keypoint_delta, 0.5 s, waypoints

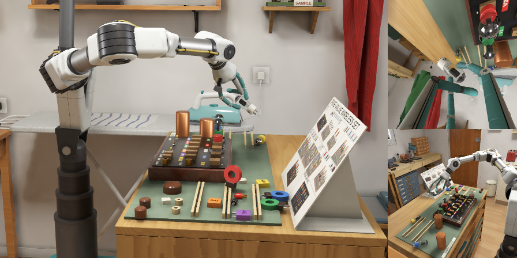R 176 318 1770, 45 71 53, -62 -17 76, 53, tips 0 53 155, 21 6 204, -22 7 204. Base. Camera 527, 0 23 97, 100 -1 0

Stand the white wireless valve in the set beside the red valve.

R408515382458504544560440507t500500500i477496494m523496494 B500500500
